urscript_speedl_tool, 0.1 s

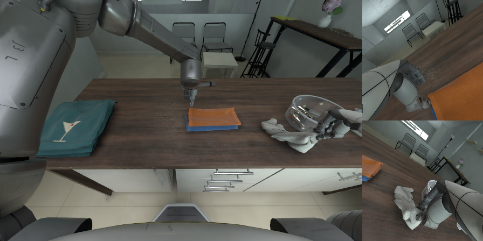R 517 376 265, 3 100 7, 29 -8 96, 2, tips 16 33 134, 25 50 134, 7 51 135, -11 51 132. L 54 426 512, 3 100 -3, 3 -3 -100, 42, tips 14 -22 134, 25 -80 135, 7 -80 135, -11 -80 131. Base. Head 0 49. Camera 1379, 0 75 66, 100 0 0

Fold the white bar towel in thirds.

speedl(in_tool([0.000, 0.000, 0.000, 0.00, 0.00, 0.00]), a=5) # right
rq_move(255) # right
set_thumb([0.000, 0.000, 0.000]) # right
set_index([0.000, 0.000, 0.000]) # right
set_middle([0.000, 0.000, 0.000]) # right
set_ring([0.000, 0.000, 0.000]) # right
speedl(in_tool([0.000, 0.000, 0.000, 0.00, 0.00, 0.00]), a=5) # left
rq_move(152) # left
set_thumb([0.000, 0.000, 0.000]) # left
set_index([0.000, 0.000, 0.000]) # left
set_middle([0.000, 0.000, 0.000]) # left
set_ring([0.000, 0.000, 0.000]) # left
set_base([0.000, 0.000, 0.00])
set_head([0.00, 0.00])
